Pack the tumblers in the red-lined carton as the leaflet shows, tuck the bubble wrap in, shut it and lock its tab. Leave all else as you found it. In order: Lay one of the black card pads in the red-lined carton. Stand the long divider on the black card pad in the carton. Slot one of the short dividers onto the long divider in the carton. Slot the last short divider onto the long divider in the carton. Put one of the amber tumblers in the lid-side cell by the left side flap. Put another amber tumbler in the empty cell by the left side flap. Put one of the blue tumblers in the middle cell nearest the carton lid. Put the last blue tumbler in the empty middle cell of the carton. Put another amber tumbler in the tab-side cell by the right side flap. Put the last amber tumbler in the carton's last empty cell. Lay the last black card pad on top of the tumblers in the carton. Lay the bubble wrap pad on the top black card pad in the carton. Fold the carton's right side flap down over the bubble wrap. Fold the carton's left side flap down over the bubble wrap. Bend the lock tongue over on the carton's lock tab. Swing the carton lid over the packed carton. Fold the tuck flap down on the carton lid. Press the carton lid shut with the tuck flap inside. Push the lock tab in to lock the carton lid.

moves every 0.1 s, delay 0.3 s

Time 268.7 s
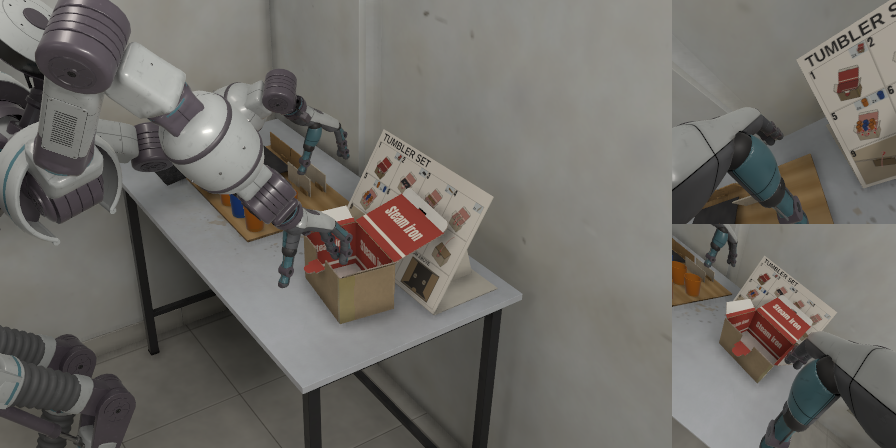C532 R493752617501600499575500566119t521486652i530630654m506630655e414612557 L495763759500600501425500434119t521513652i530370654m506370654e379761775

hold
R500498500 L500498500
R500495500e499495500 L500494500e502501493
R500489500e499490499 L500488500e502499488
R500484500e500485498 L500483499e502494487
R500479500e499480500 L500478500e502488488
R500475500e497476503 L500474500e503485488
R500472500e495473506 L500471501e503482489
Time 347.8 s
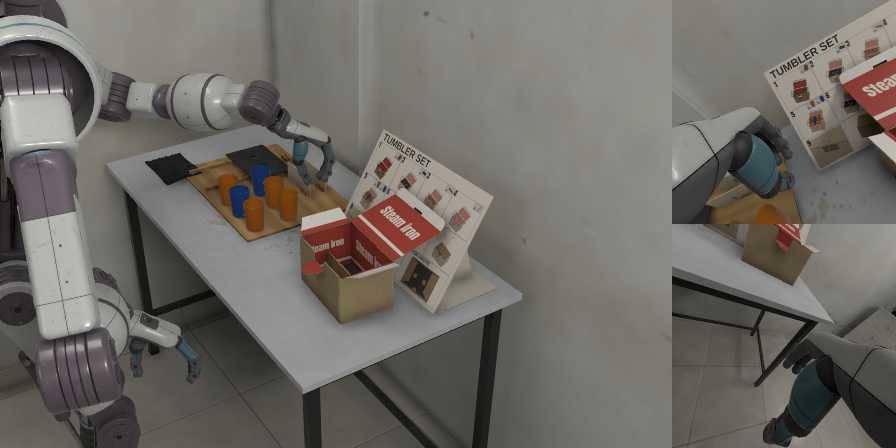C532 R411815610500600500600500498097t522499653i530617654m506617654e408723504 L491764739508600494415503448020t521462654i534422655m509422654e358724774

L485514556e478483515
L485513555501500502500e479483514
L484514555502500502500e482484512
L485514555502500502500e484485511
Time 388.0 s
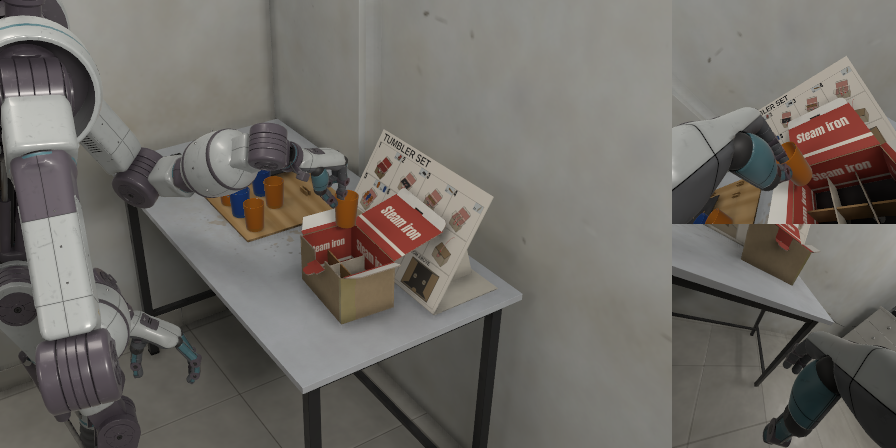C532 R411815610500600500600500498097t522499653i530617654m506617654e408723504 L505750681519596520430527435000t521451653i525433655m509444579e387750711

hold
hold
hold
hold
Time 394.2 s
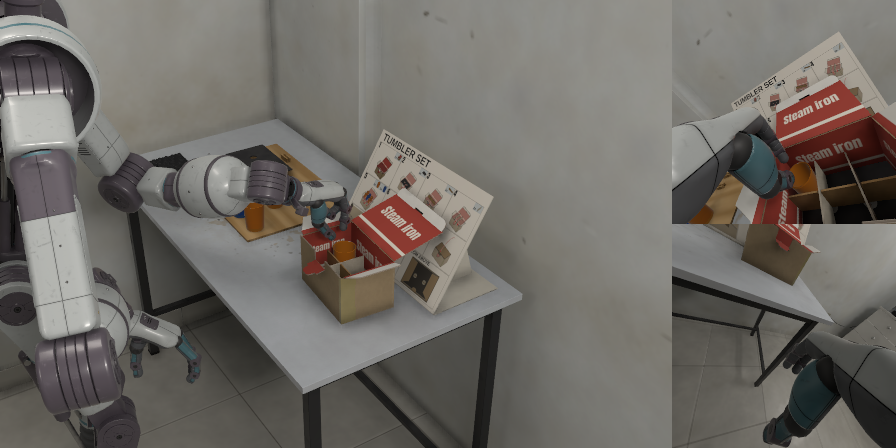C532 R411815610500600500600500498097t522499653i530617654m506617654e408723504 L505767682522596519430530435005t522461653i524424655m509446593e378754712

L474484532497508506500e481497533
L469499539496510507500e469499539
L466512542496510508500e460498542
L466517542496510508500e457495542
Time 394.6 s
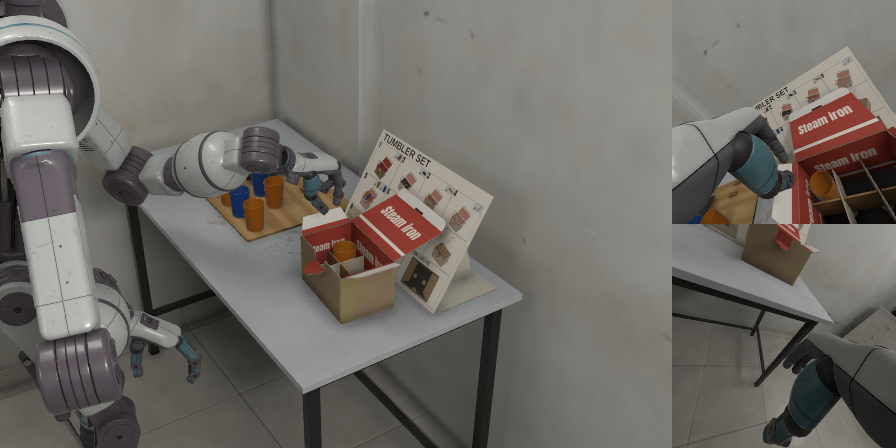C532 R412815610500600500600500498097t522499653i530617654m506617654e408723504 L501754687520596518427527437005t522461653i524424655m509446593e379752718

L466519542496510508500e456492542
L466520542495511508500e455490541
L466520542495511508500e455486540
L467519542496510507500e456482540
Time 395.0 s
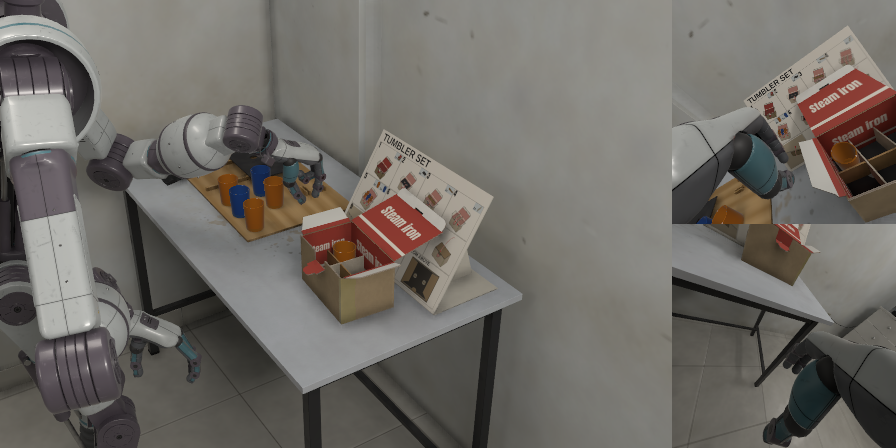C532 R411815610500600500600500498097t522499653i530617654m506617654e408723504 L486758705511599510416515449005t522461653i524424655m509446593e365751734

L467520542496510507500
L467521541495510508500
L468519540495510507500
L471516536496509506500
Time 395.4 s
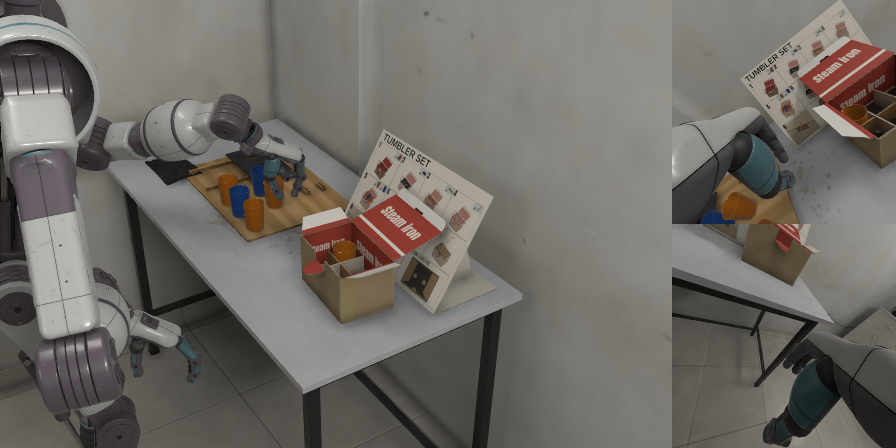C532 R411815610500600500600500498097t522499653i530617654m506617654e408723504 L472765721502600504408503461005t522461653i524424655m509446593e347746750

L478514527497506505500
L486509518498504504500
L493505509
hold
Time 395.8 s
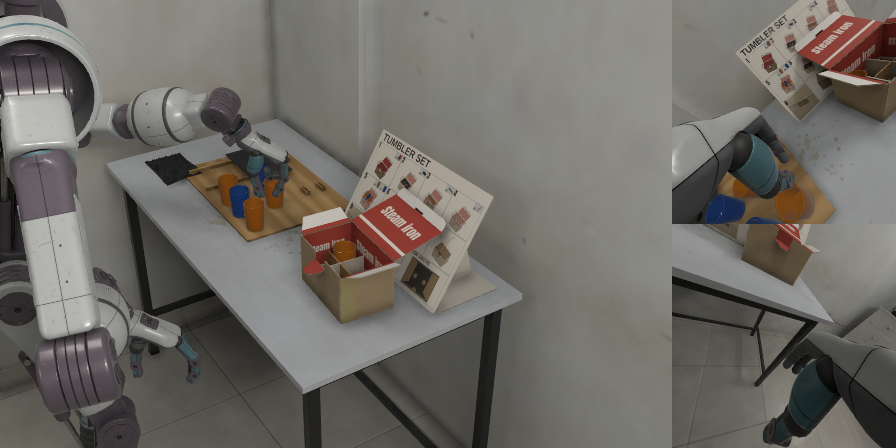C532 R411815610500600500600500498097t522499653i530617654m506617654e408723504 L460773736492600499404492474005t522461653i524424655m509446593e332736764

hold
hold
hold
hold
hold
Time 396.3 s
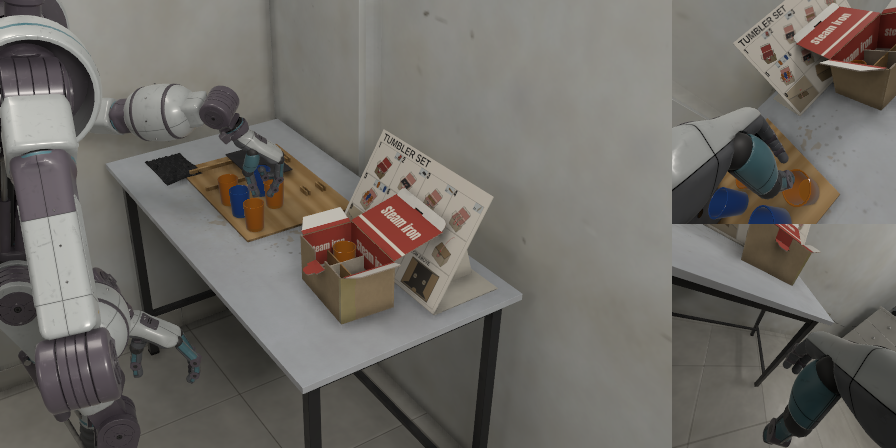C532 R411815610500600500600500498097t522499653i530617654m506617654e408723504 L457774739490599498403490476005t522461653i524424655m509446593e328733767

L500506499
L500512499
L500517499
L501517500
L501516499
L500512499
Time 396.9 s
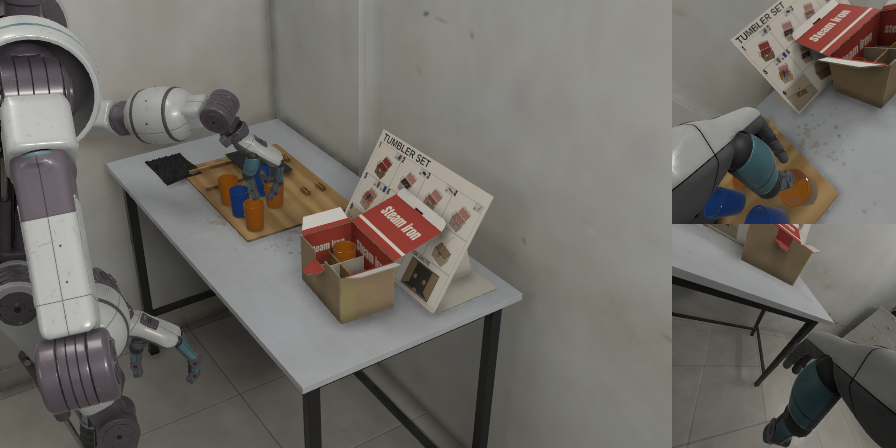C532 R411815610500600500600500498097t522499653i530617654m506617654e408723504 L457777739490599498403489476005t522461653i524424655m509446593e327734767

L499507500
hold
hold
hold
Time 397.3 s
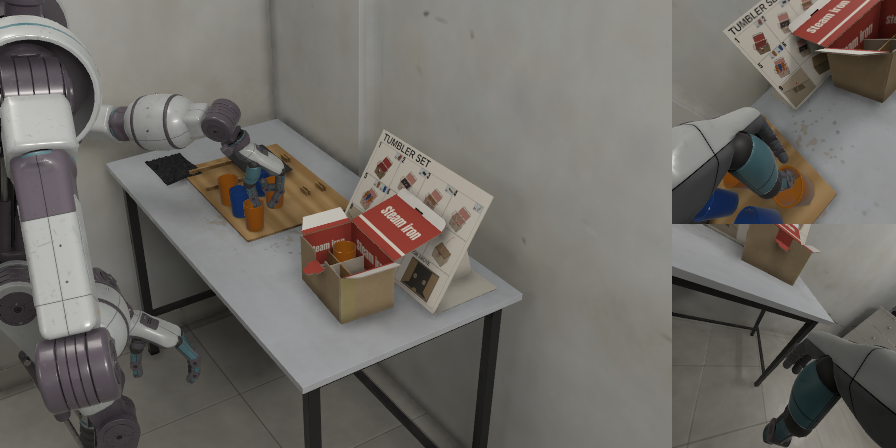C532 R411815610500600500600500498097t522499653i530617654m506617654e408723504 L457783739490599498403489476005t522461653i524424655m509446593e327735765

Lt500497500i500503500
Lt499496500i500504500
Li500504500
Lt500496500i501504500
Li500504500
Lt500497500i500504500
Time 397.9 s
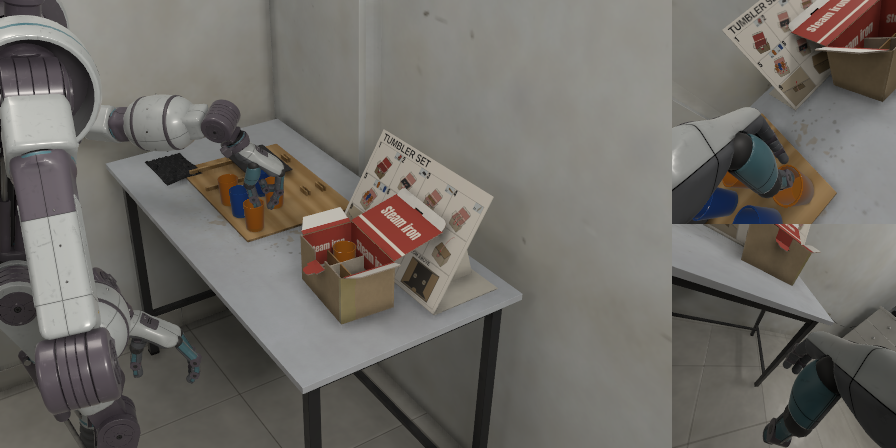C532 R411815610500600500600500498097t522499653i530617654m506617654e408723504 L457783739490599498403490476002t522458653i524426655m509446593e326735765

Lt500497500i500505500
Lt500496500
Lt500499499i500502499
Lt501494498i501506497m500500498
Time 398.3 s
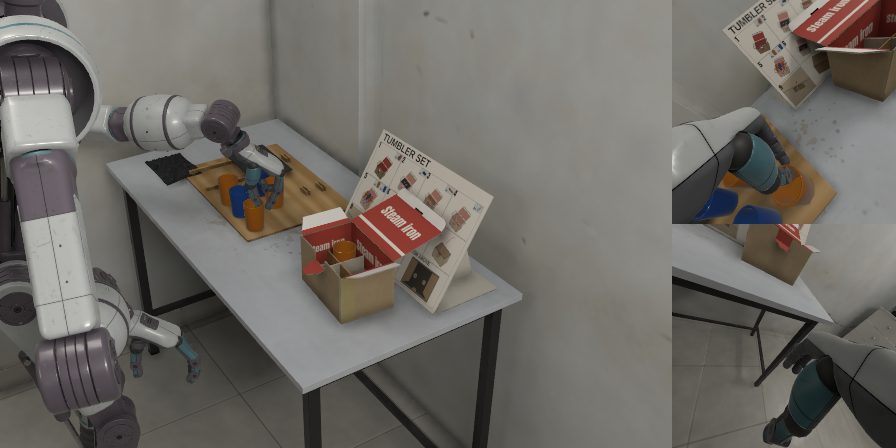C532 R411815610500600500600500498097t522499653i530617654m506617654e408723504 L457783739490599498403490476000t521455653i524431655m509446593e326735765

Lt501489496i502511495m500501496
Lt501488496i502511496
Lm500500496
Lm500500496
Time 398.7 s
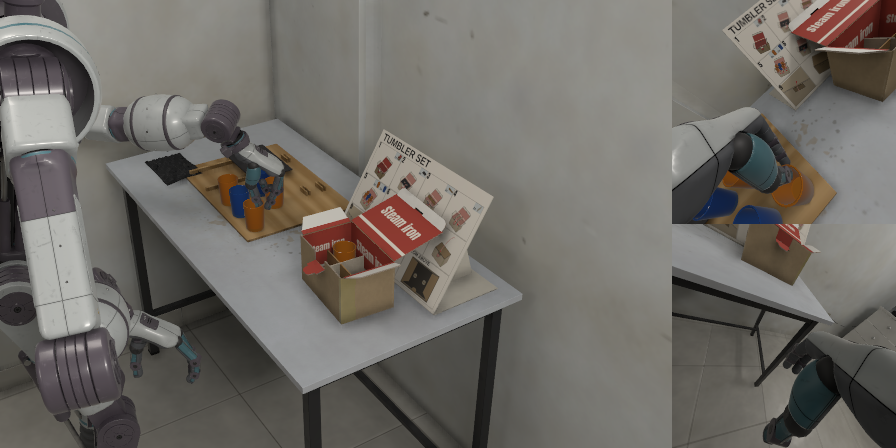C532 R411815610500600500600500498097t522499653i530617654m506617654e408723504 L457783739490599498403490476000t521454653i525433655m509446592e326735765

Lm500500496
Lm500500496
hold
L500498500m500500496
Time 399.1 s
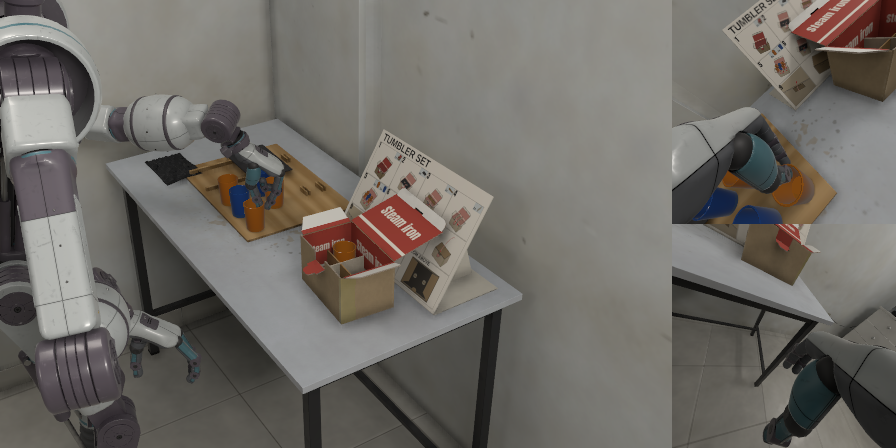C532 R411815610500600500600500498097t522499653i530617654m506617654e408723504 L457783739490599498403490476000t521452652i525434654m509446588e326735765

L500491500
L501481500
L503469497500501500500t502490497m500499498
L506462492500502500500
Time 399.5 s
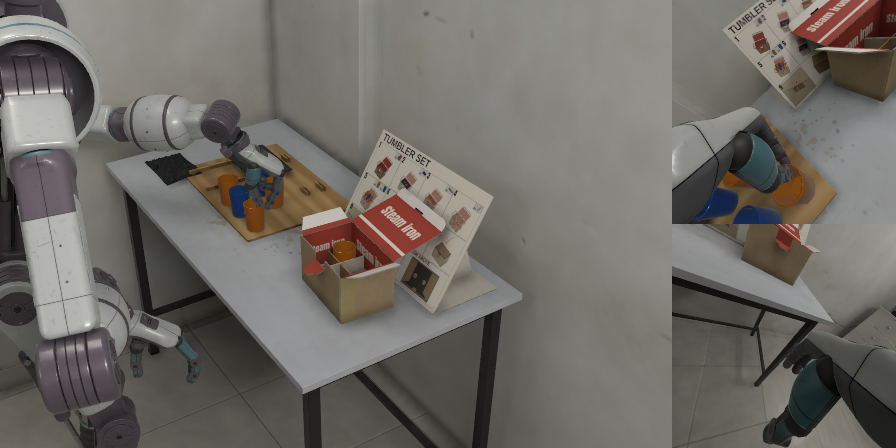C532 R411815610500600500600500498097t522499653i530617654m506617654e408723504 L457783739490599498403490476000t521452652i525434654m509446582e326735765

L513460482500504501500
L519463473500506501500
L526468464500507501500e545503496
L530472460500508500500
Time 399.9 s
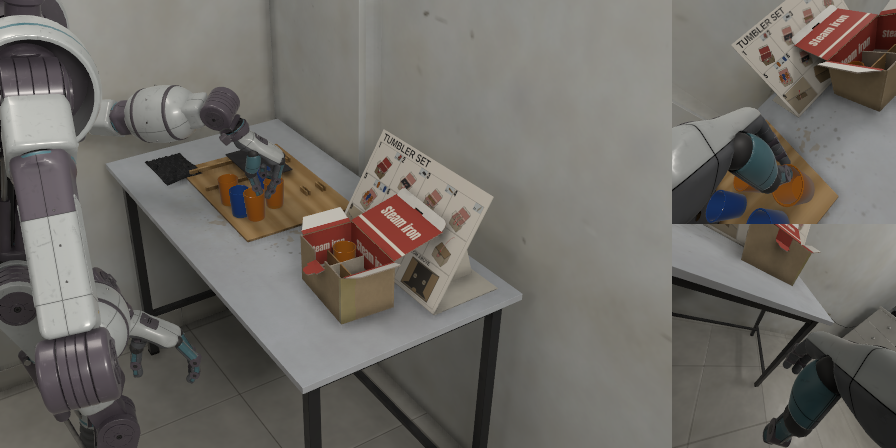C532 R411815610500600500600500498097t522499653i530617654m506617654e408723504 L458775738490600498403490477000t521453652i525434654m509446580e329734767

L532475457500509501500
L531476456499509501500
L531475456499509500500
L531476457500509500500
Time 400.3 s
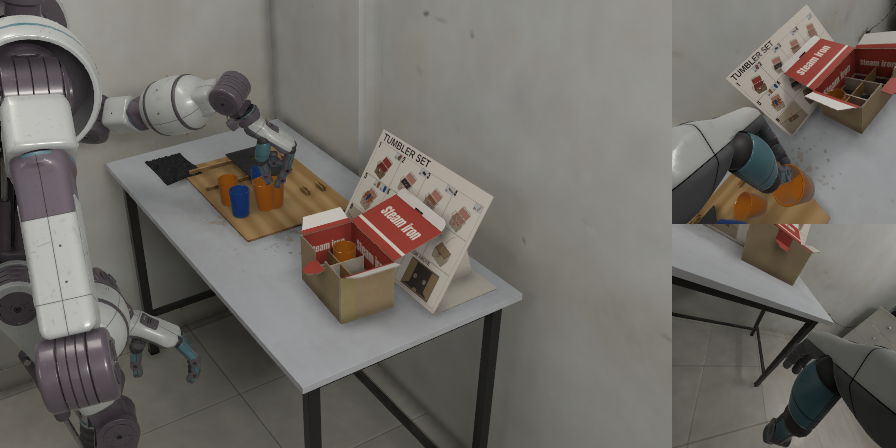C532 R411815610500600500600500498097t522499653i530617654m506617654e408723504 L467759725490599499402490486000t522453652i525434654m509445579e346735765

L532476457500509500500
L532476456500509500500
L531476456500509500500
L531478456500509500500
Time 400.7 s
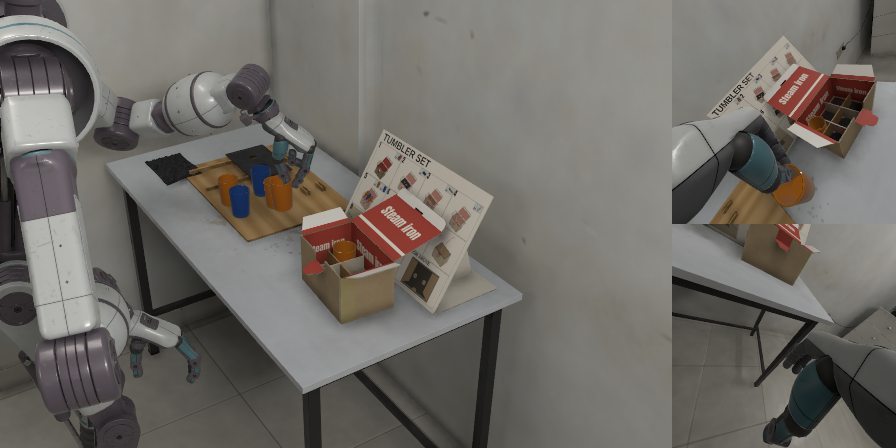C532 R411815610500600500600500498097t522499653i530617654m506617654e408723504 L480750707489599500401489499000t522453652i525434654m509445579e366736758

L531487457500509500500
L529500459500509500500
L522519469499507499500
L514532481499504499500
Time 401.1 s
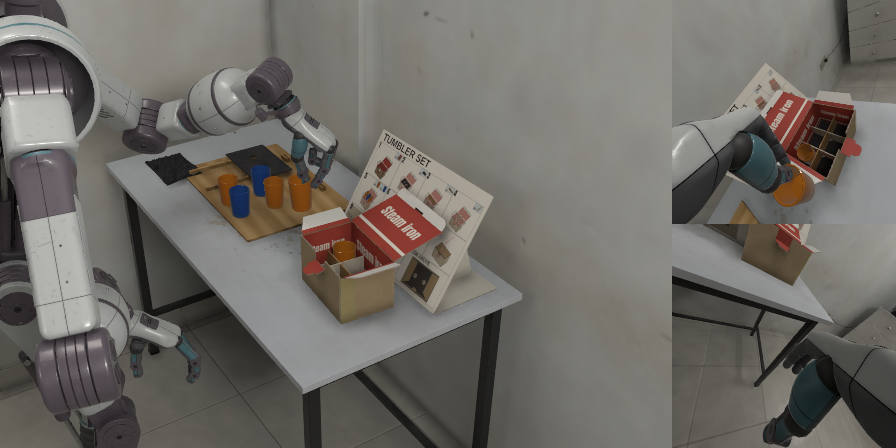C532 R411815610500600500600500498097t522499653i530617654m506617654e408723504 L492741690489599502401489511000t522453652i525434654m509445579e387734748

L505534492
L501524498
L500513500
hold
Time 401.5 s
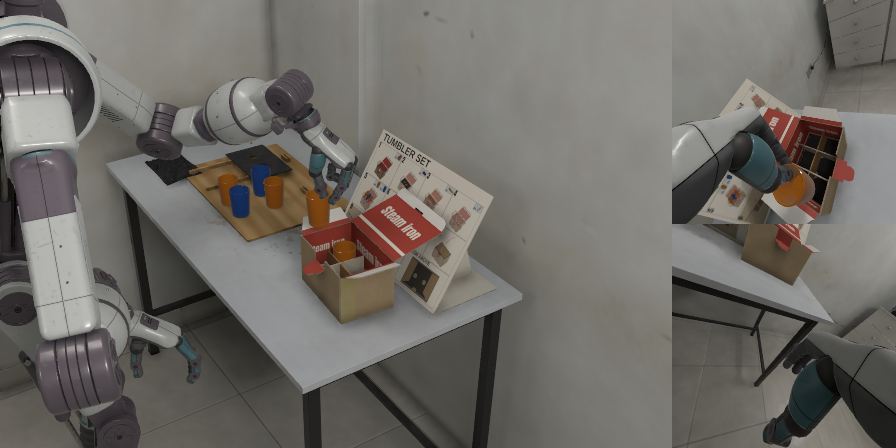C532 R411816610500600500600500498097t522499653i530617654m506617654e408723504 L502746677488599503403488521000t522453652i525434654m509445579e396734740

L500501500
hold
hold
hold
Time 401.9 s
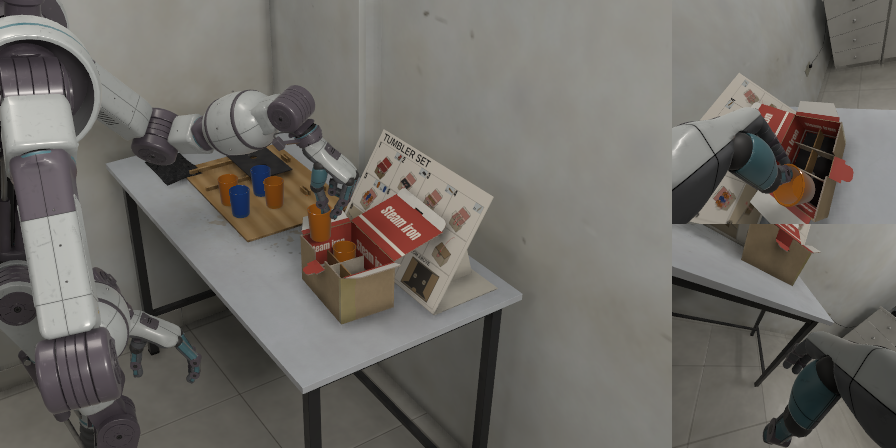C532 R411815610500600500600500498097t522499653i530617654m506617654e408723504 L502753676489599503403489521000t522453652i525434654m509445579e394736739

hold
L500509500501502500500
L500519500502505501500
L500531500502506501500
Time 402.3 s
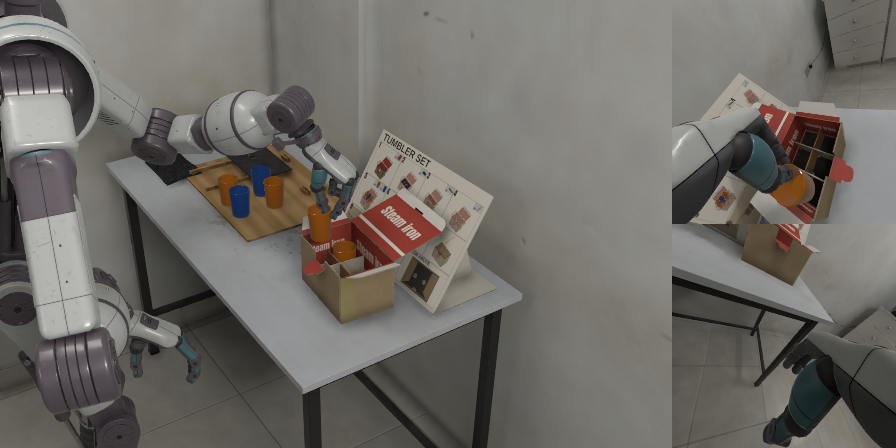C532 R411815610500600500600500498097t522499653i530617654m506617654e408723504 L502753676489599503403489521000t522453652i525434654m509445579e393736739

L501536500501506501500
L500541500
L499541500500502500500
L499537500e489507499
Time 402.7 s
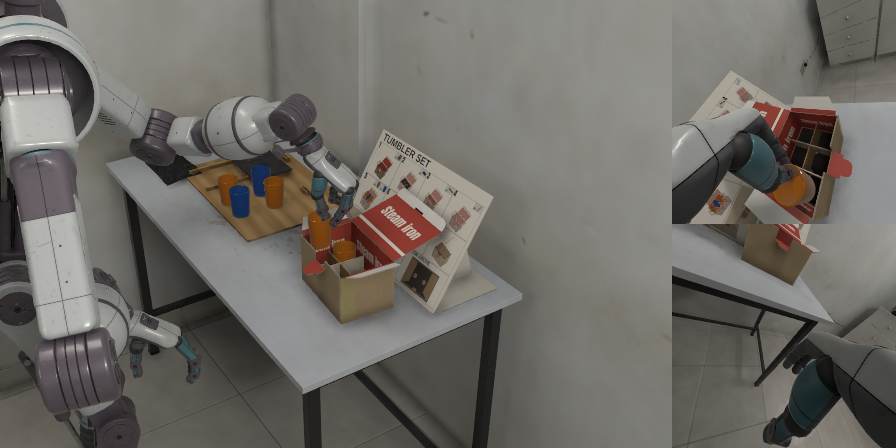C532 R411815610500600500600500498097t522499653i530617654m506617654e408723504 L502760676489599505404488526000t522453652i525434654m509445579e392737739

L499533500
L500525500
L500516500
L500506500
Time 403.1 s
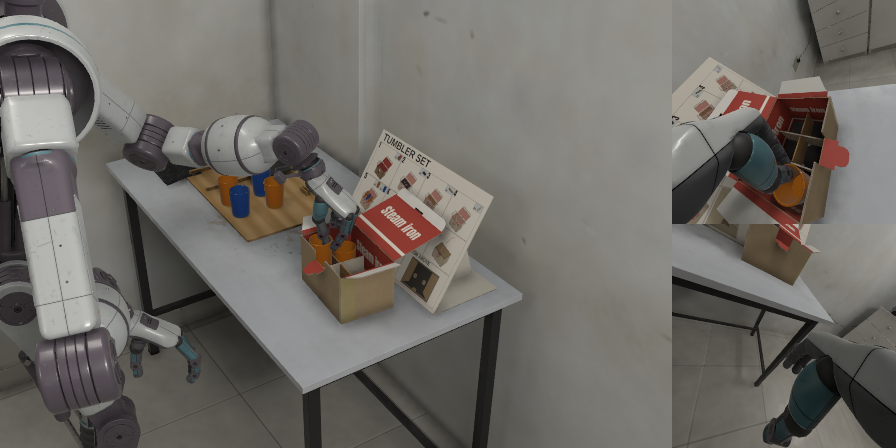C532 R411815610500600500600500498097t522499653i530617654m506617654e408723504 L502776676488599506405487529000t522453652i525434654m509445579e388740738

L500502500
hold
hold
hold
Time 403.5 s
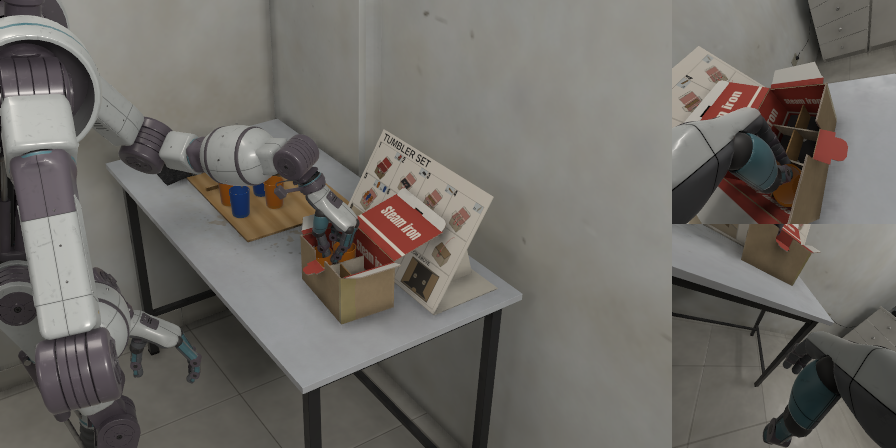C532 R411815610500600500600500498097t522499653i530617654m506617654e408723504 L502783676488599506405487529000t522453652i525434654m509445579e386741737

L500500500t501494498i501505498
Lt500499500i500501500
Lt500501500i500499500
Lt500501500
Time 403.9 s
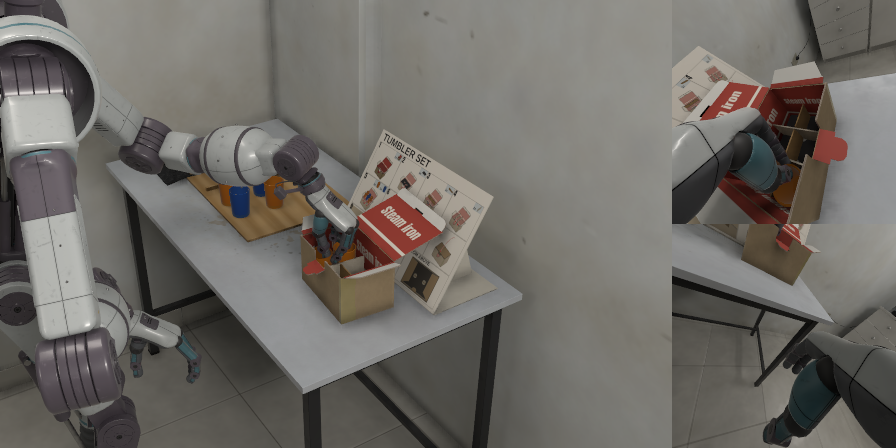C532 R411815610500600500600500498097t522499653i530617654m506617654e408723504 L502784676489599506405487529000t522453652i525434654m509445579e386741737

Lt500501500i500499500
Li500499500
Lt500504500i499496500
Li499495500
Lt500502500i499495500
Lt501499500
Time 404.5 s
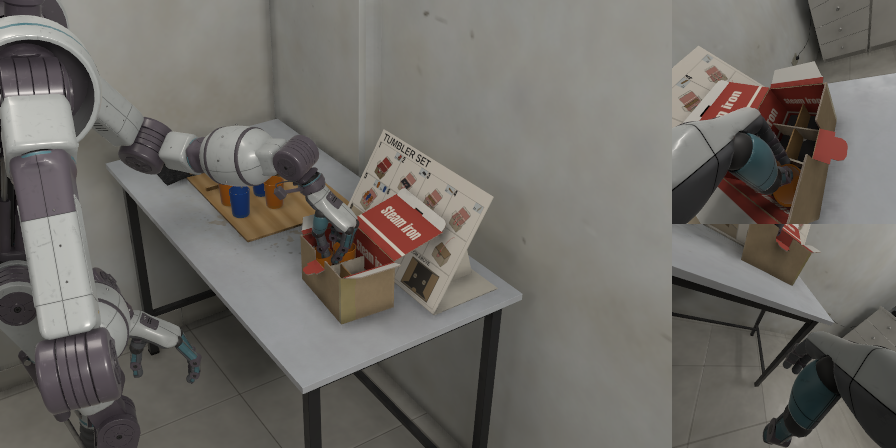C532 R411815610500600500600500498097t522499653i530617654m506617654e408723504 L502784676489599506405487529000t521455653i525432655m509445579e386741737

Li500496500
L500499500
L500498500
L500495500
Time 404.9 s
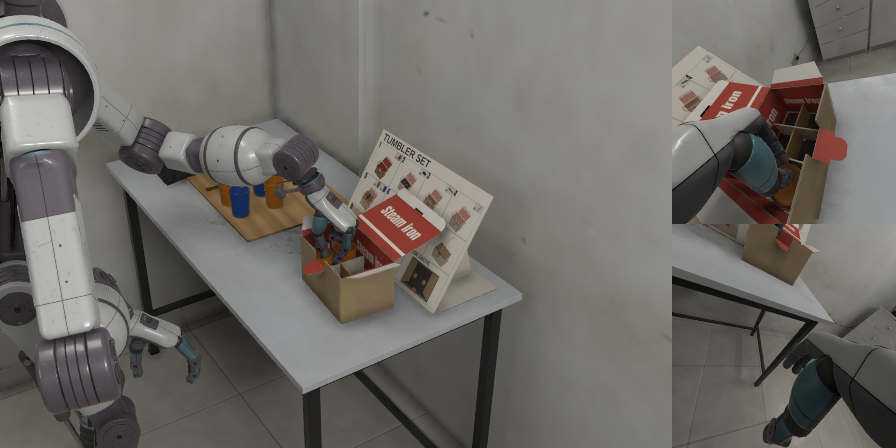C532 R411815610500600500600500498097t522499653i530617654m506617654e408723504 L502784676489599506405487529000t522457653i524430654m509445579e386741737

L500493500i500499501
L500490500t500501500m500500502
L500492500i499500501m500500505
L500495500t499502500i499500500m500503507
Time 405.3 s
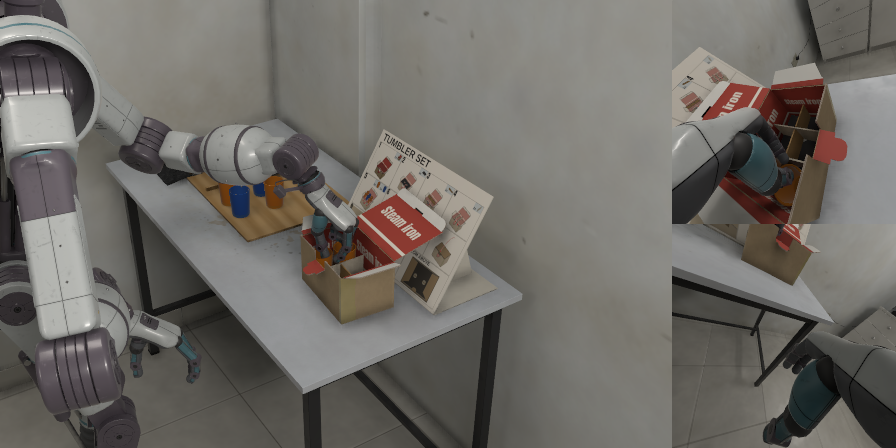C532 R411815610500600500600500498097t522499653i530617654m506617654e408723504 L502783676489599506405487529000t522456653i525427654m509445579e386741737

Li499499500m500501508
Lm500499505
Lm500498505
L501498500t500502500i500498500m500500503
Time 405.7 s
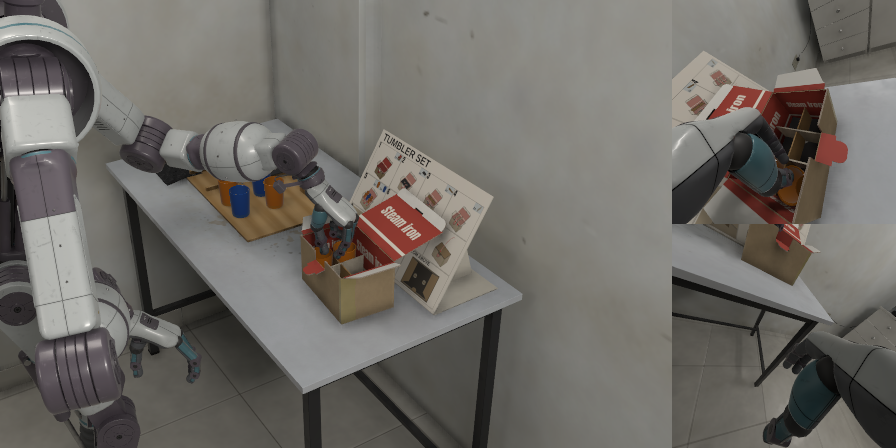C532 R411815610500600500600500498097t522499653i530617654m506617654e408723504 L502780676489599506405487529001t522458653i524426655m509447585e387741738

L500491500m500500503
L500482500i500499500m500500502
L500472500
L500465501
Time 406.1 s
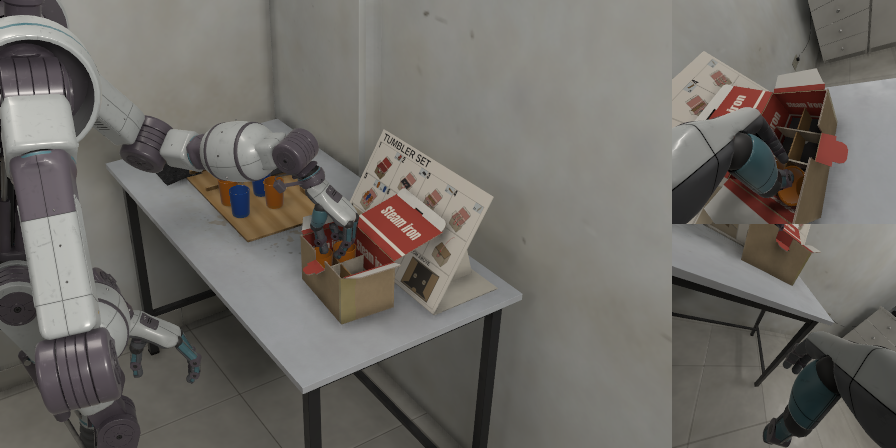C532 R411815610500600500600500498097t522499653i530617654m506617654e408723504 L502779676488599506405487529004t521459653i524424655m509446591e387740738

L498460504500498500500
L494461510501496499500
L488470522501491498500
L482482533502486497500
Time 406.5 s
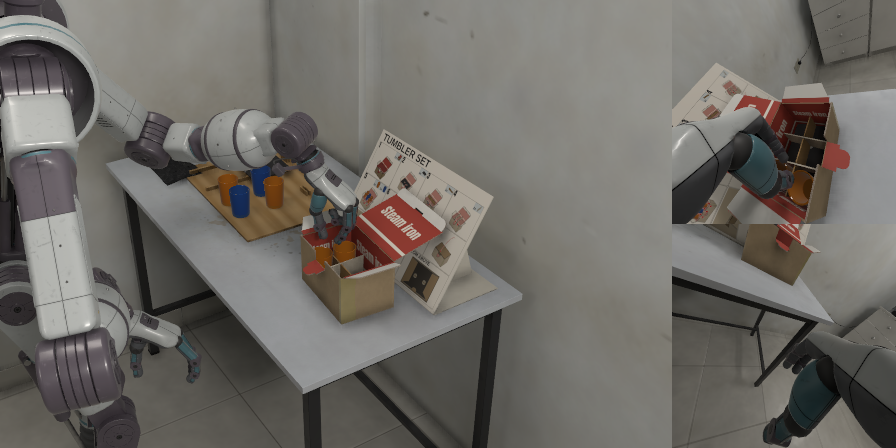C532 R411815610500600500600500498097t522499653i530617654m506617654e408723504 L502767676489599506405488529005t521460653i524424655m509446593e389738739

L477494541502482496500
L476501543503482496500
L476506543503481496500e462505517
L477507543503481496500e463504516
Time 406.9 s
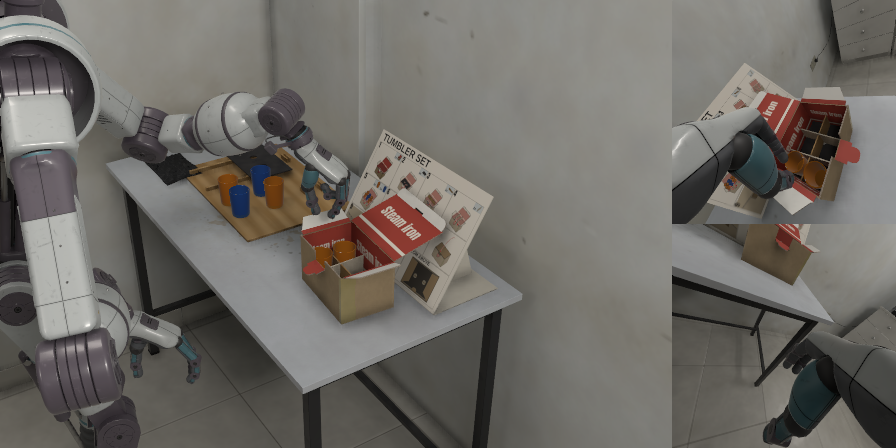C532 R411815610500600500600500498097t522499653i530617654m506617654e408723504 L498757684491599506402490518005t521460653i524424655m509446593e386737744

L477507543503481495500
L476508543503482496500
L476506542503482496500
L477506543503481496500
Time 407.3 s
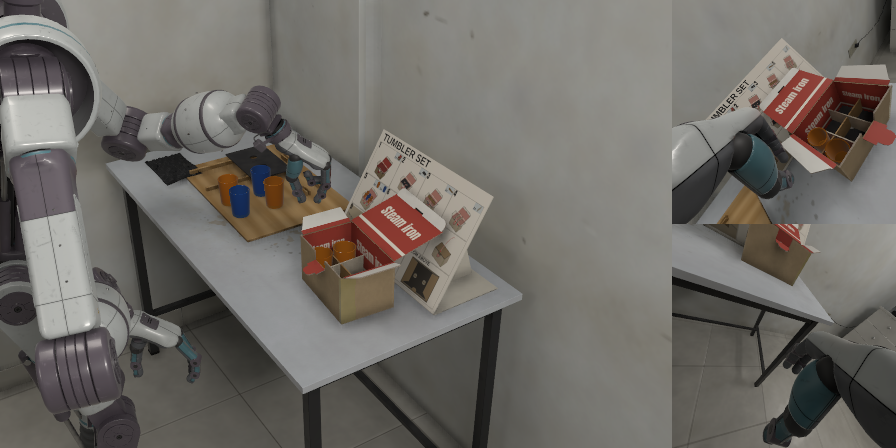C532 R411815610500600500600500498097t522499653i530617654m506617654e408723504 L488758703497600507401498488005t521460653i524424655m509446593e371739751

L477507542503481496500
L476507542503481496500e468501507
L476507542503481495500e469499507
L477507543503481495500
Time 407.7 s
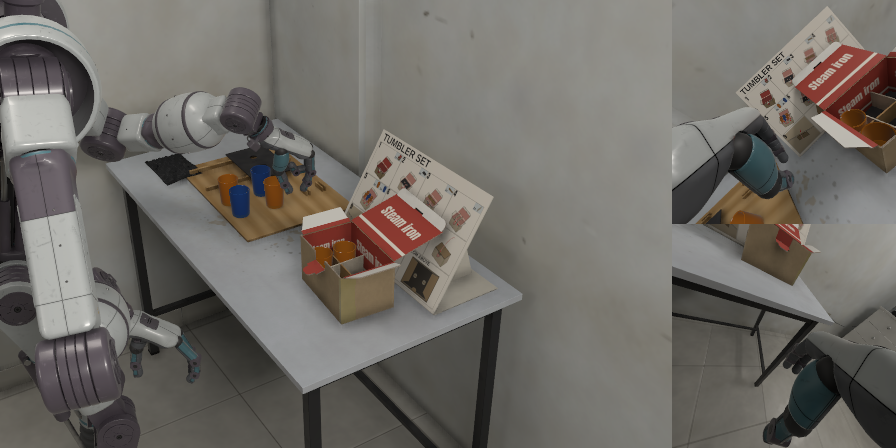C532 R411815610500600500600500498097t522499653i530617654m506617654e408723504 L479760721501599510407505463005t521460653i524424655m509446593e356741754

L477507542503482496500
L477507542503482496500
L476507542504481496500e475500501
L477507542504481496500e477499501
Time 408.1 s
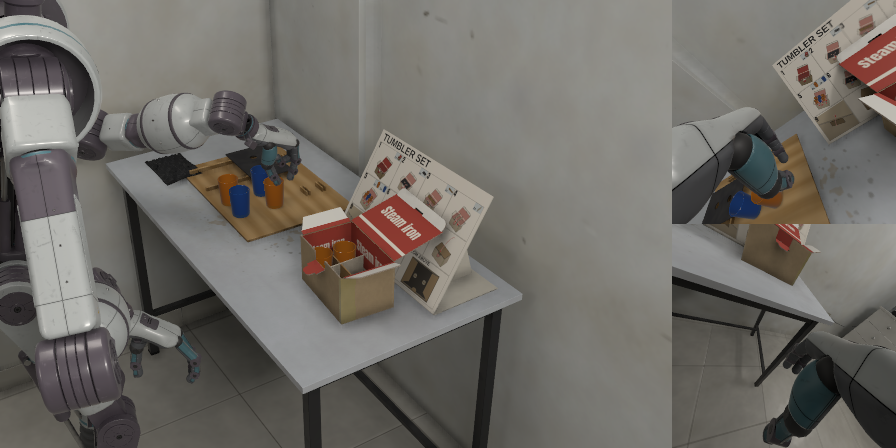C532 R411815610500600500600500498097t522499653i530617654m506617654e408723504 L470763738505599514420512441005t521460653i524424655m509446593e343742757

L477507543503481496500e479499500
L477507543503481496500e480500498
L476508542503481496500e482500498
L477507541503482496500e484501497
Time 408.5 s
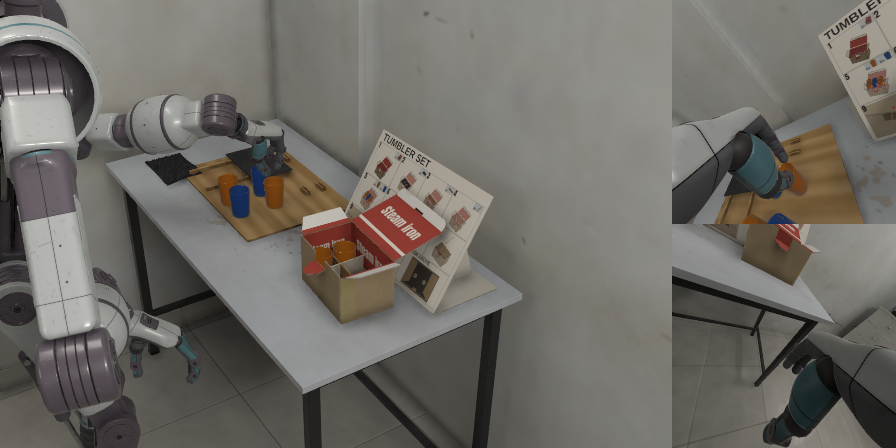C532 R411815610500600500600500498097t522499653i530617654m506617654e408723504 L461765755507598519438519424005t521460653i524424655m509446593e333741758

L479512539503483496500e486502496
L481516534503484497500e488503495
L488519522502489498500
L495518511
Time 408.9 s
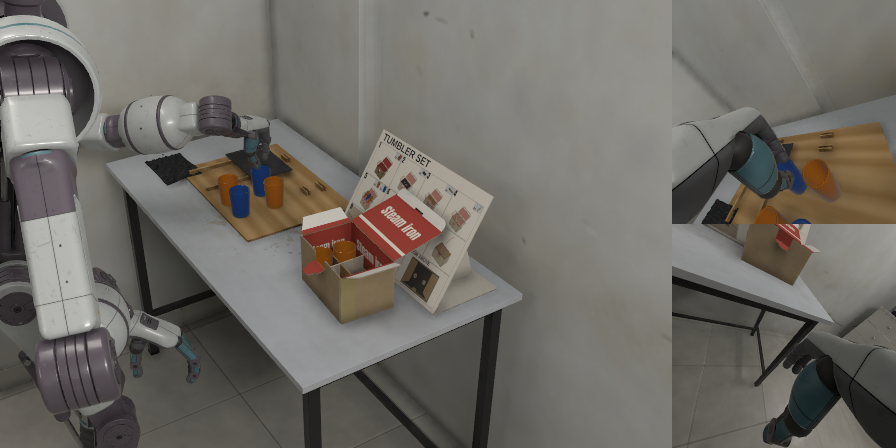C532 R411815610500600500600500498097t522499653i530617654m506617654e408723504 L453767770508597523458524412005t521460653i524424655m509446593e325741757

L499513502
hold
hold
hold
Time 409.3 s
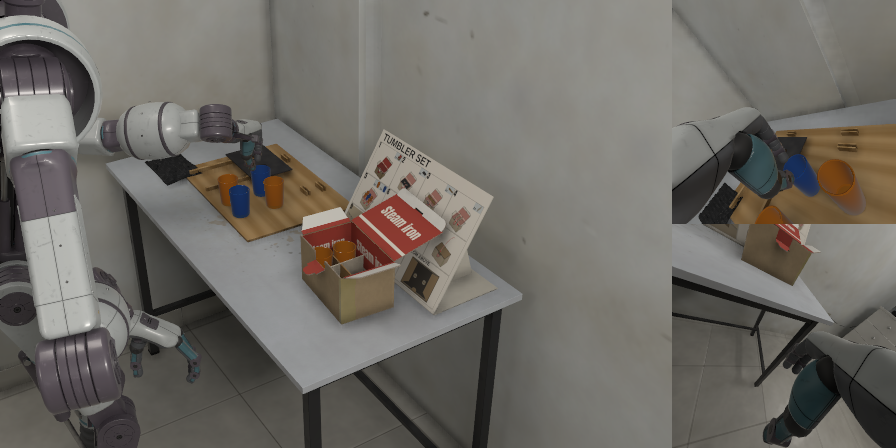C532 R411815610500600500600500498097t522499653i530617654m506617654e408723504 L447774780508596526473527408005t521460653i524424655m509446593e321742755

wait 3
L500506500
L500512500
L500517499
L500517500
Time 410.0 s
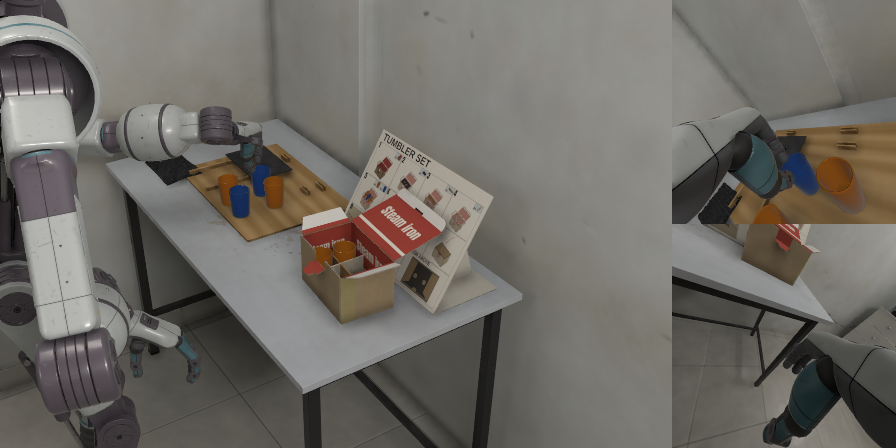C532 R411815610500600500600500498097t522499653i530617654m506617654e408723504 L447775780508596526473527408005t521460653i524424655m509446593e321743755

L500516500
L500512500e499500499
L500507500
hold
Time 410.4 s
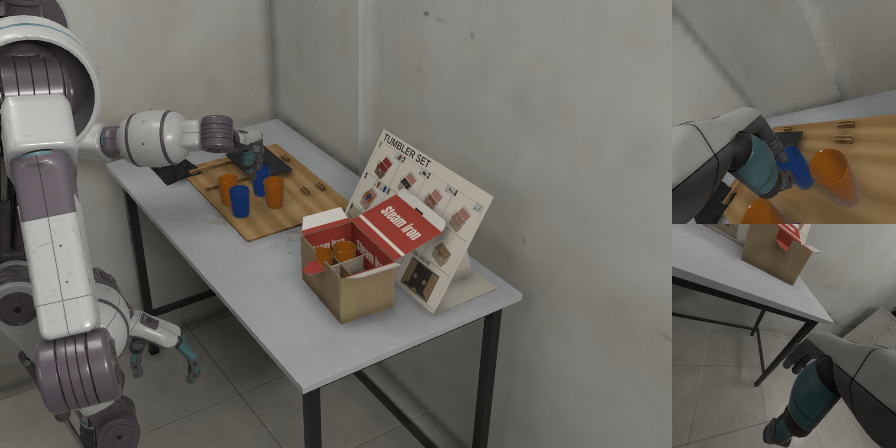C532 R411815610500600500600500498097t522499653i530617654m506617654e408723504 L447780780507596526473527408005t521460653i524424655m509446593e321744753

hold
hold
hold
Lt500497500i500503500
